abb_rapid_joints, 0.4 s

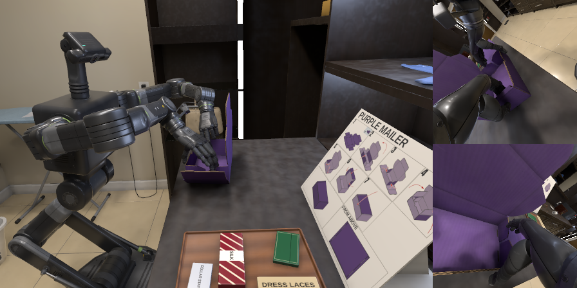R joints 113 26 -99 117 62 -98 111, 479 -83 64, 10 -4 -99, 92 -37 11, 96, tips 15 -17 120, 21 112 121, 4 112 122, -13 112 119, -28 110 98. L joints 102 52 -91 106 111 -51 -42, 480 114 48, 21 -8 -97, -4 100 -9, 8, tips 16 -39 122, 23 -62 125, 6 -62 125, -10 -42 58, -22 -41 52. Torso joints 229. Base. Camera 665 -903 484, -14 91 -39, 99 13 -4
T_ROB_R: MoveAbsJ [112.7,26.3,-98.8,117.2,62.5,-98.2,110.7], vmax, fine, tool0;
T_ROB_R: g_MoveTo 96.0;
T_ROB_R: Set_thumb [14.8,-17.4,119.6];
T_ROB_R: Set_index [21.4,111.5,120.7];
T_ROB_R: Set_middle [4.1,112.0,122.5];
T_ROB_R: Set_ring [-13.0,112.0,119.0];
T_ROB_R: Set_little [-28.2,110.0,98.4];
T_ROB_L: MoveAbsJ [101.6,51.8,-91.3,106.4,111.1,-51.4,-42.4], vmax, fine, tool0;
T_ROB_L: g_MoveTo 7.8;
T_ROB_L: Set_thumb [15.7,-39.3,121.9];
T_ROB_L: Set_index [23.4,-62.1,124.9];
T_ROB_L: Set_middle [5.8,-62.0,125.2];
T_ROB_L: Set_ring [-10.0,-42.5,57.6];
T_ROB_L: Set_little [-21.6,-41.3,52.2];
Set_torso [228.5];
Set_base [0.0,0.0,0.0];

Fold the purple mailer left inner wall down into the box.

T_ROB_R: MoveAbsJ [112.6,26.3,-98.8,117.1,62.6,-98.0,110.6], vmax, fine, tool0;
T_ROB_R: Set_thumb [14.7,-17.5,119.7];
T_ROB_R: Set_index [20.4,107.6,122.7];
T_ROB_R: Set_middle [4.1,112.2,122.4];
T_ROB_R: Set_ring [-12.9,112.0,119.0];
T_ROB_R: Set_little [-28.0,110.2,98.3];
T_ROB_L: MoveAbsJ [96.2,55.3,-87.4,106.1,117.4,-47.4,-49.6], vmax, fine, tool0;
T_ROB_L: g_MoveTo 0.0;
T_ROB_L: Set_thumb [17.6,-58.0,114.2];
T_ROB_L: Set_index [21.9,-51.1,121.4];
T_ROB_L: Set_middle [5.9,-49.6,119.8];
T_ROB_L: Set_ring [-10.0,-43.3,55.9];
T_ROB_L: Set_little [-21.4,-41.7,51.5];
Set_base [0.0,0.1,0.0];
